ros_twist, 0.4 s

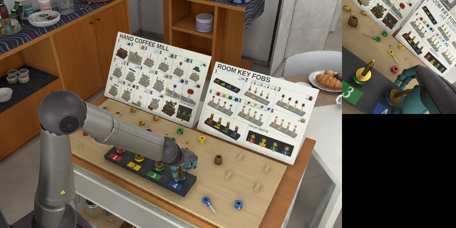R 502 -60 887, 1 -3 -100, 98 21 0, 44, tips 14 15 124, 25 74 125, 6 74 125, -10 42 58, -22 41 53. Base. Camera -104 -610 1783, 56 55 -61, 69 -72 -1

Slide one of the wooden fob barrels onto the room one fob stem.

twist: {linear: {x: 0.001, y: 0.003, z: 0.136}, angular: {x: 0.00, y: 0.00, z: 0.00}}
gripper: {position: 0.044}
thumb: {thumb_x: 0.001, thumb_y: 0.009, thumb_z: 0.001}
index: {index_x: -0.001, index_y: -0.003, index_z: 0.000}
middle: {middle_x: 0.000, middle_y: 0.000, middle_z: 0.000}
ring: {ring_x: 0.000, ring_y: -0.002, ring_z: 0.013}
little: {little_x: 0.001, little_y: -0.002, little_z: 0.006}
cmd_vel: {linear: {x: 0.000, y: 0.000}, angular: {z: 0.000}}
